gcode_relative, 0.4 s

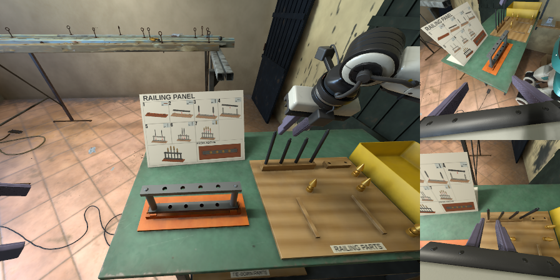R 545 -236 247, 51 0 -86, -11 -99 -7, 32. L 303 351 231, 43 -56 -71, -80 -61 0, 128. Base. Camera 156 -1 524, 78 -1 -63, -1 -100 0

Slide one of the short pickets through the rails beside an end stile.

T1 G91 G1 X43.4 Y-44.2 Z-44.2 A-3.5 B-3.0 C10.8 S31.7
